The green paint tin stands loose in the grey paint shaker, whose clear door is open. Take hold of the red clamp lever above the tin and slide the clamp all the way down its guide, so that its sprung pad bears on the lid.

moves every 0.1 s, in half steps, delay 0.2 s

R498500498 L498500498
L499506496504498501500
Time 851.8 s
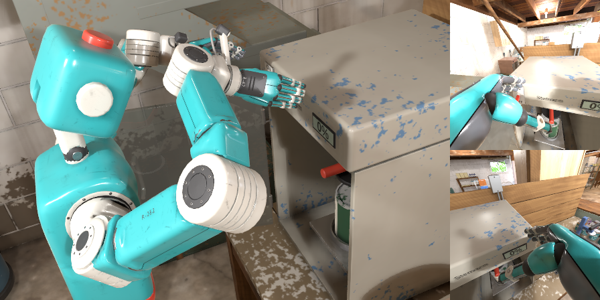C535 R510592422540556573587502451063t510492581i514569582m503570583r492570580l481569568e487591358 L491597454575559470450522416064t510508581i514431582m503430583r492430580l481431568e434606489

L501516494513496506500
R497498496 L505526491522492509500
L508536489530490512500
L510542488532488513500e528490484
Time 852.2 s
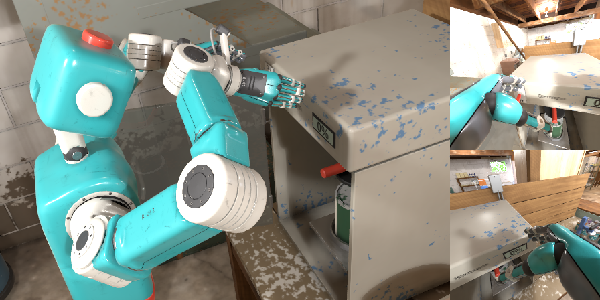C535 R510592423540556572587502451063t510492581i514569582m503570583r492570580l481569568e487591358 L492600454573564478451527417064t510508581i514431582m503430583r492430580l481431568e436605488

L510544488533488515500t500499500i500501500m500501500r500501500l500501500e523480480
L508542489535488515500t500495501i500505501m500505500r500505500l500504502e523472476
L508542489535488515500t500494501i500506501r500505500l500503502e524470472
L508544489532488513500i500504500m500505500r500505500l500503502e525470468
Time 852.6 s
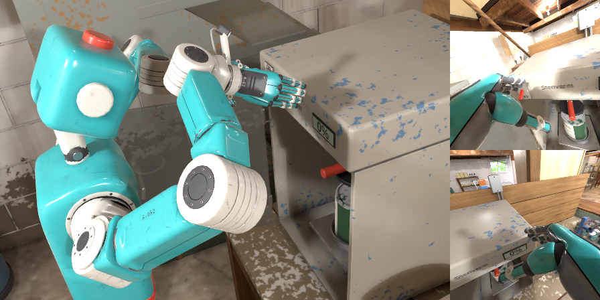C535 R510592422540556572587502451063t510492581i514569582m503570583r492570580l481569568e487591358 L495610453567574501455542421064t510506582i514433583m503432583r492432580l482433568e442601484

L510544488532490513500t500492501i500503500m500501500e528470461
L510544488533490515500t501479500i500510501m500505500e532470457
L509544491533488515500t500493500i500504500m500503500e535474448
L509546491533488515500t500507499i500497499m500501500e538478442
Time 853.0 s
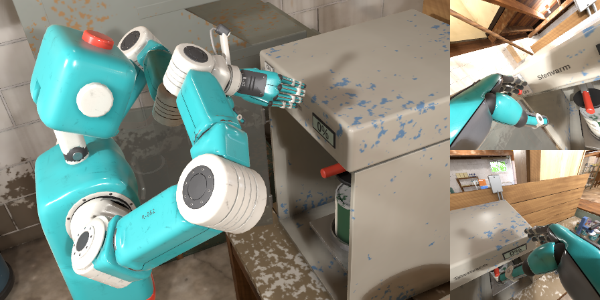C535 R510592422540556572587502451063t510492581i514569582m503570583r492570580l481569568e487591358 L497619451558578525456556430046t510494583i514440583m503437583r492436580l482436570e447595476

L510546488532488513500i500494499m500498500e539482435
L509540491530490512500e535488438
L505532493526492510500e528494445
L501520496515494508500e519498463
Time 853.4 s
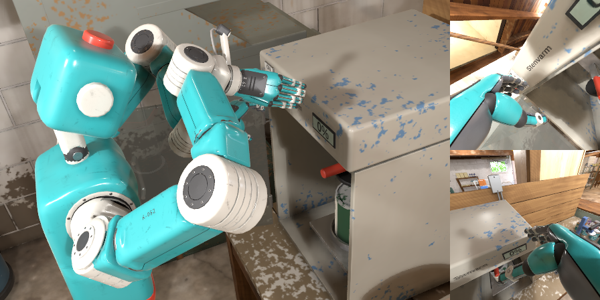C535 R510592422540556572587502451063t510492581i514569582m503570583r492570580l481569568e487591358 L500629450547574548455567440053t510500582i514437583m503437583r492437580l482436570e455591463

hold
hold
hold
L496500501
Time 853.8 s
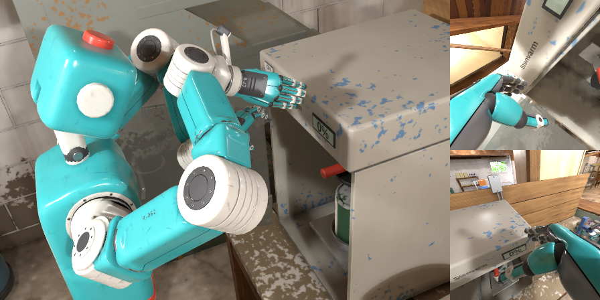C535 R510592422540556573587502451063t510492581i514569582m503570583r492570580l481569568e487591358 L500632449543572554455569444054t510501582i514437583m503437583r492437580l482436570e457590459

R496500501
R496508501e505514503 L498508500e502508500
R496520501e507528505 L498518500e502520500
R498530500e509542507 L496530501e502534500
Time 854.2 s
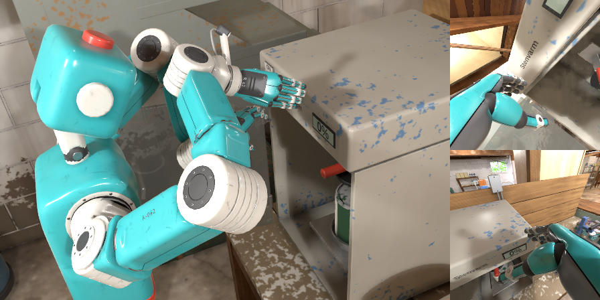C535 R510593422540556573587502451063t510492581i514569582m503570583r492570580l481569568e487592358 L500632449543572554455569444054t510501582i514437583m503437583r492437580l482436570e457591459

R498542500e509550505 L496542501e504542499
R496552501e511556504 L496552501e508550497
R496552501e509554503 L498552500e508550499
R496544501e507550503 L498546500e504546499
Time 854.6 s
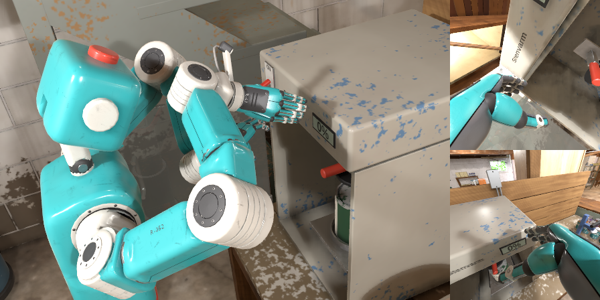C535 R510602422540556573587502451063t510492581i514569582m503570583r492570580l481569568e489602359 L500641450543572554455569444054t510501582i514437583m503437583r492437580l482436570e458599458

R496540501e507548505 L496540501e502544502
R496540501e507548503 L494540499e504544501
R496538501e505546503 L496538501e502542502
R496540501e505546503 L498540500e502542500
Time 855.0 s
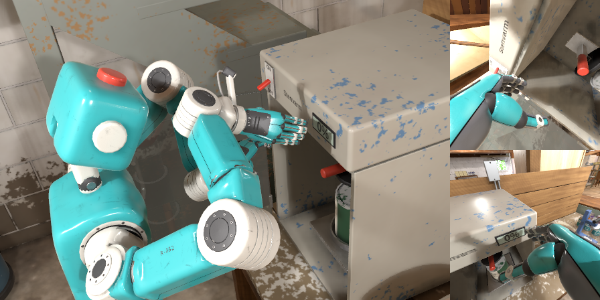C535 R510611422540556573587502451063t510492581i514569582m503570583r492570580l481569568e490612359 L500651449543572554455569444054t510501582i514437583m503437583r492437580l482436570e459608458

R496540501e505548503 L496540501e502544502
R498542500e507550503 L496542501e504546501
R498544500e507548503 L496544501e504546501
R496542501e507548503 L498542500e504544499
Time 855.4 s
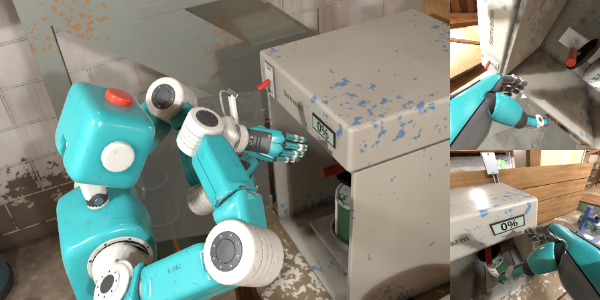C535 R511620422540556573587502451063t510492581i514569582m503570583r492570580l481569568e491621360 L500660450543572554455569444054t510501582i514437583m503437583r492437580l482436570e459617459

R496540499e505546503 L496540501e502542500
R496538499e505546503 L496538501e502542502
R496532499e505544505 L496534499e500540502
R496522501e503536508 L496522499e498532502
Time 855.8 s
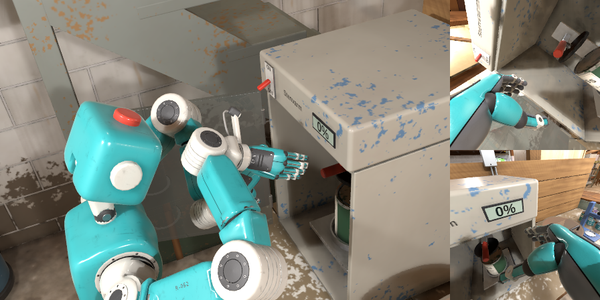C535 R511629422540556573587502451063t510492581i514569582m503570583r492570580l481569568e491631360 L500669450544572554455569444054t510501582i514437583m503437583r492437580l482436570e459626459

R496510501e503520506 L496510501
hold
hold
hold
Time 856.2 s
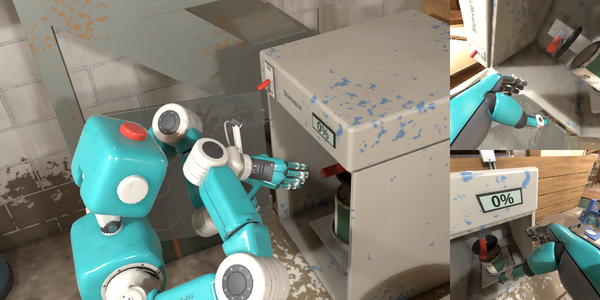C535 R510632422540556573587502451063t510492581i514569582m503570583r492570580l481569568e492635361 L500672450543572554455569444054t510501582i514437583m503437583r492437580l482436570e459629459

hold
L522500509502496500500
R496500501 L545500517502490500500
L564502525500486500500
L577502529500484500500
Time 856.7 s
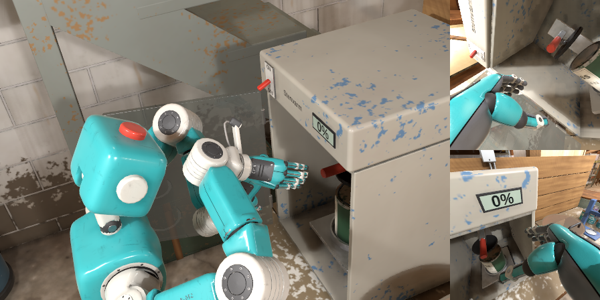C535 R510632422540556573587502451063t510492581i514569582m503570583r492570580l481569568e492635361 L504672451542572555456570443054t510501582i514437583m503437583r492437580l482436570e460631458

L584502532500482500500
L584500532500482498500t500494500i500507500m500506500r500506500l500505502
L577500529500484498500t500488500i500513500m500512500r500512500l500511502e537556474
L571502526500486500500t500489500i500512500m500512500r500512500l500511501e537568474
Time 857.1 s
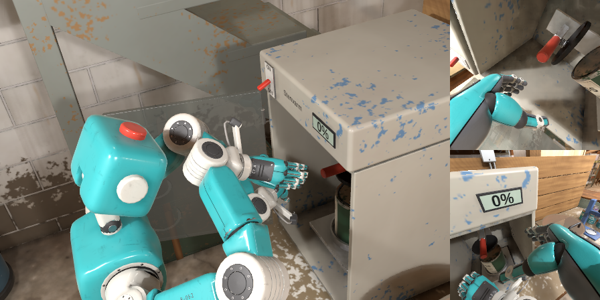C535 R510632422540556572587502451063t510492581i514569582m503570583r492570580l481569568e492635361 L520672457535572560463569438054t510501582i514438583m503437583r492437580l482436570e466637454

L556504522500490500500t500489500i500512500m500512500r500512500l500512500e529564475
L539506518t500490500i500511500m500512500r500512500l500511500e519554481
L526506512t500490500i500505500m500505500r500505500l500505500e512542484
L516504510t500496500i500504500m500505500r500505500l500504500
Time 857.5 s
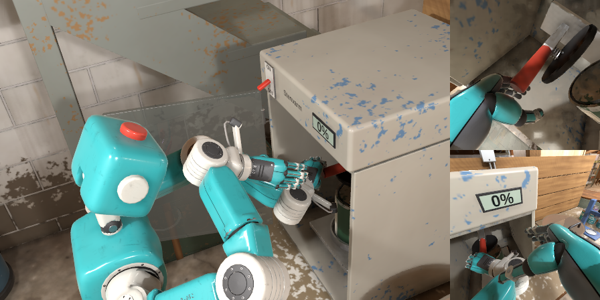C535 R510632422540556573587502451063t510492581i514569582m503570583r492570580l481569568e492635361 L535673462529572563469569435025t510488582i514453583m503452583r492452580l482451572e471649450

L505502505t500493498i500505499m500502499r500506500l500506500
L501502504t502478490i499515494m500507497
Lt504468480i499520490m500509495
Li500518490m500508496
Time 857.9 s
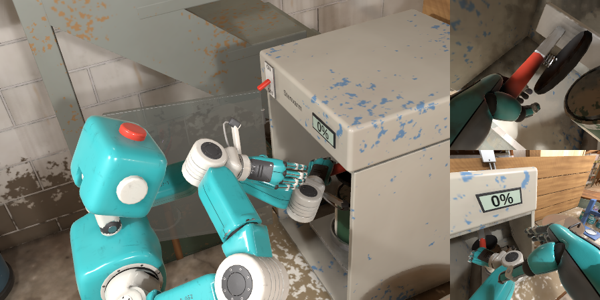C535 R510632422540556573587502451063t510492581i514569582m503570583r492570580l481569568e492635361 L538673463530572563469570435010t510479581i514459583m503459582r492460581l481459572e472652448

Lt503483488i500518489
Lt503483489i499522486m501505498r500503500l500503500
Li499523486m501505498r500504500
Lt503482487m500505498l500504500
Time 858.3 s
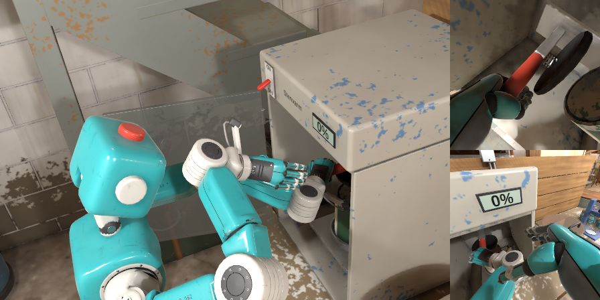C535 R510632422540556573587502451063t510492581i514569582m503570583r492570580l481569568e492636361 L538673463530571563470570435000t511466576i513464580m503467578r492462580l482461572e473652448

Lt503481487i499523486r500503500
Li499523485m500505498
Li499524484m501503499l500502500
L496506503t504480486i499525484m501503500r500501500
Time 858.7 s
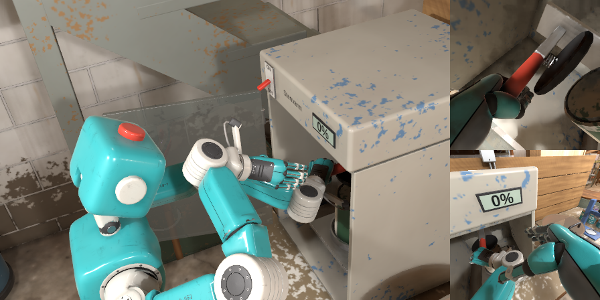C535 R510632422540556573587502451063t510492581i514569582m503570583r492570580l481569568e492636361 L538673463530571563470570435000t511466577i513464581m502470577r492467581l481466572e473653448

L496512503
L496522503
L498532502t502482487e503524504
L498544502t504477478i499523486m499502498e505534505
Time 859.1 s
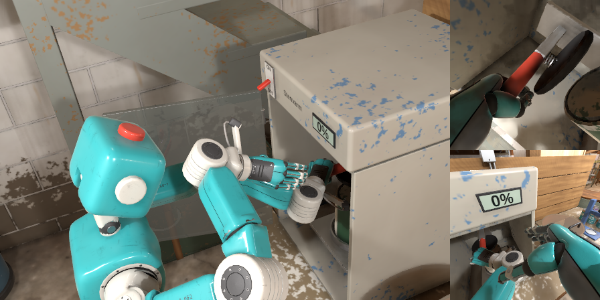C535 R510632422540556573587502451063t510492581i514569582m503570583r492570580l481569568e492636361 L538674463530571563471570435000t512465577i514463582m504472578r492468581l481467572e473653448

L498546502e505536505
L498544502e500536502
L496542503e502536502
L496538503t504478480i499524486m500501500e500532500
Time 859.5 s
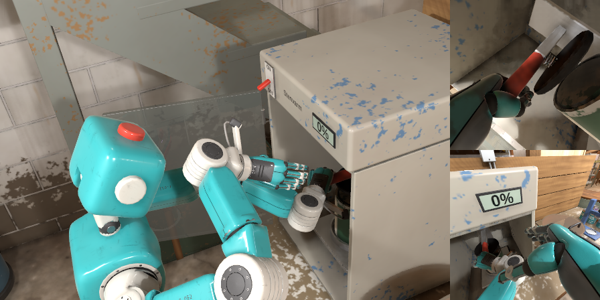C535 R510632422540556573587502451063t510492581i514569582m503570583r492570580l481569568e492636361 L538682463530571563470570435000t512464576i514463582m504472577r492468581l481467572e473660448

L496532503e500528500
L496524503
L496516503
L496512503
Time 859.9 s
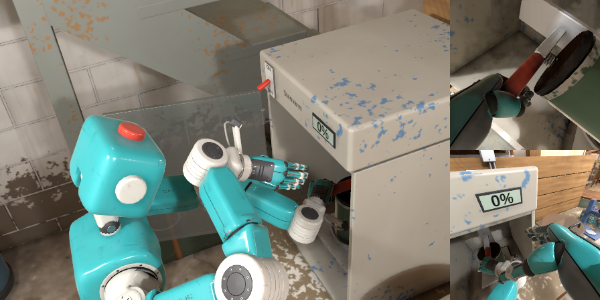C535 R510632422540556573587502451063t510492581i514569582m503570583r492570580l481569568e492636361 L538689463530571564470570435000t512464576i514462582m504472577r492468581l481467572e473665448

hold
L498510502
Lt504479481i499526485m500502500r500501500
hold
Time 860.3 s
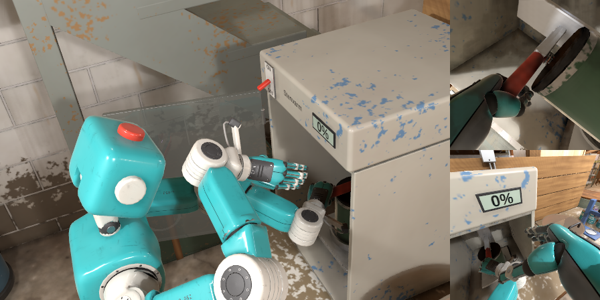C535 R510632422540556573587502451063t510492581i514569582m503570583r492570580l481569568e492636361 L538690463530572563470570435000t512464576i513462582m504472577r492468581l481467572e473666448

Lt503483487i499520489
L498506502t501495497i500508497m500499500
L498504502t500502501i500500499m500497500r500498500l500499500
L498502502t500504501i500498500m501495500r500496500l499497500
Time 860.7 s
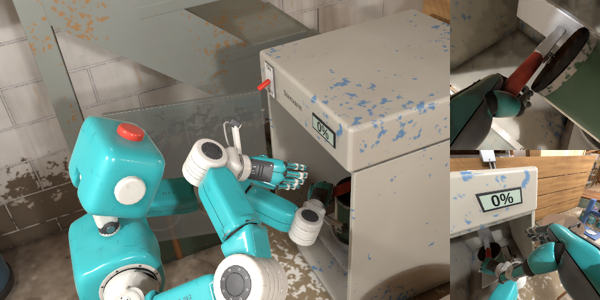C535 R510632422540556573587502451063t510492581i514569582m503570583r492570580l481569568e492636361 L538690463530572563470570435000t512463576i513461582m503474577r492469581l481467572e473666448

L496500503t500506501i500497500m501494501r500493500l501496500
L494500503t499524505i500485500m502481504r500479500l500480500
L490498502t498540505i501473499m502472506r500475501l499475499e500504510
L481496497t498542500i501472497m501477504l500478498e497502519
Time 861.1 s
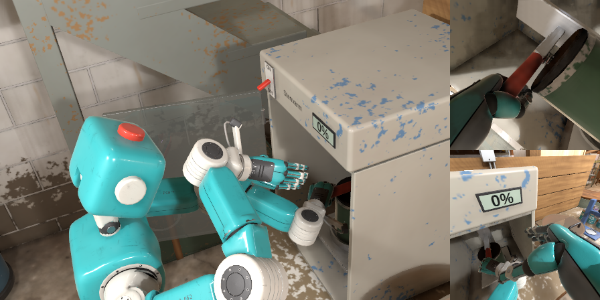C535 R511632422540556573587502451063t510492581i514569582m503570583r492570580l481569568e492636361 L538690463530572563469570435000t513468577i513456583m504468578r492463581l481463572e473665448

L471494492500502500500t499526497i501484497m500483501r500488499l501489498
L453492485500506498500t499503499i500502500m499492500r500494499e492474538
L438492479500512498500t499492502i499507502m498495500l501498499e489464544
Re503504504 L421492476500522500500i499507502m498498500e481450549
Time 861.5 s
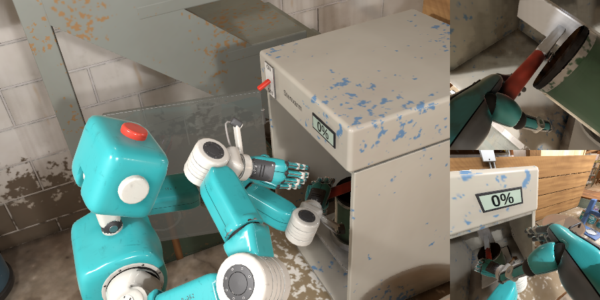C535 R511632422540556573587502451063t510492581i514569582m503570583r492570580l481569568e492635361 L535689462530572562468569435064t510510580i514429581m505440583r492439581l481438571e472663455

L411492475500530502500e475444548
L413492477500530502500e475446536
L426492479500526500500e479454521
L449492484500520500500e485462508
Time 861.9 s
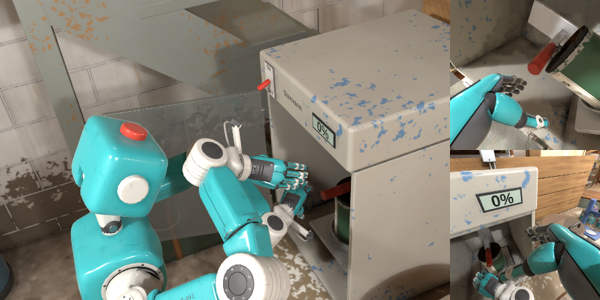C535 R510632422540556573587502451063t510492581i514569582m503570583r492570580l481569568e492635361 L519688456541572556458570442055t509502582i513437583m503437583r492437581l482438571e467652465

L468492491500512500500e490476503
L483494496500506500500
L492498499
hold
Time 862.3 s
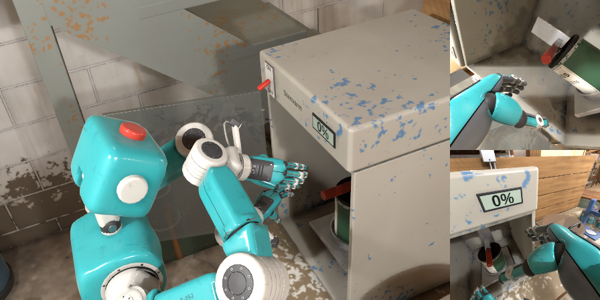C535 R510632422540556573587502451063t510492581i514569582m503570583r492570580l481569568e492636361 L510686453548571551451570448055t509502582i513437583m503437583r492437581l482438571e465646466

hold
hold
hold
L496498499
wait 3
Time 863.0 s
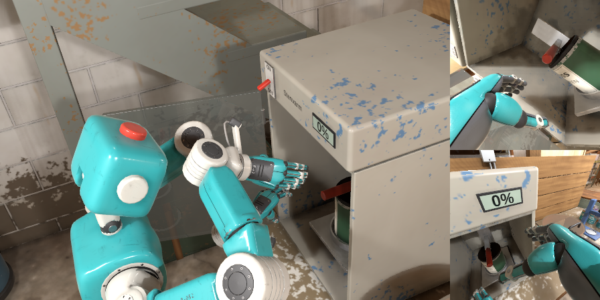C535 R510632422540556573587502451063t510492581i514569582m503570583r492570580l481569568e492636361 L510686453548572551451570448055t509502582i513437583m503437583r492437581l482438571e465646466

hold
hold
hold
hold
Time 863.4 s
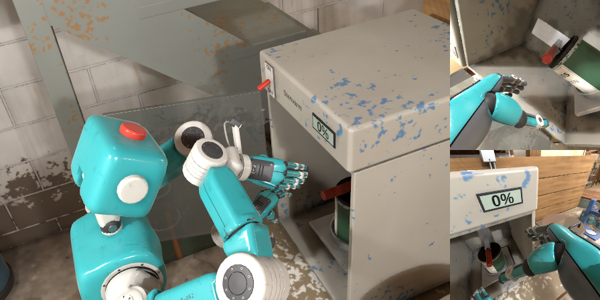C535 R510632422540556573587502451063t510492581i514569582m503570583r492570580l481569568e492636361 L510686453548572551451570448055t509502582i513437583m503437583r492437581l482438571e465646466

hold
hold
hold
hold
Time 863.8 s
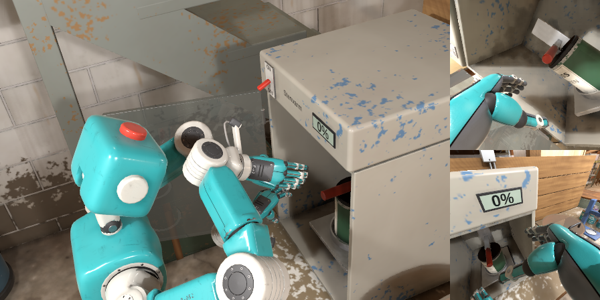C535 R510632422540556573587502451063t510492581i514569582m503570583r492570580l481569568e492636361 L510686453548572551451570448055t509502582i513437583m503437583r492437581l482438571e465646466

done
